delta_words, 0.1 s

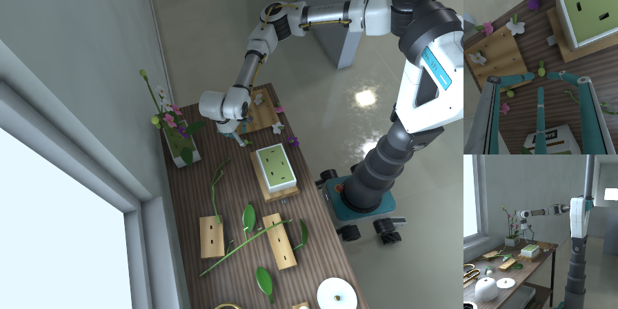R -72 1007 611, 20 96 18, -59 27 -76, 32, tips 0 -23 199, 19 11 200, -19 11 199. Base. Camera 1079, -9 88 47, 99 10 0

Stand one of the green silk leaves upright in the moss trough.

R left 1 up 6 near 1 tipaway 0 open 1t500500500i500500500m500500500 B500500500
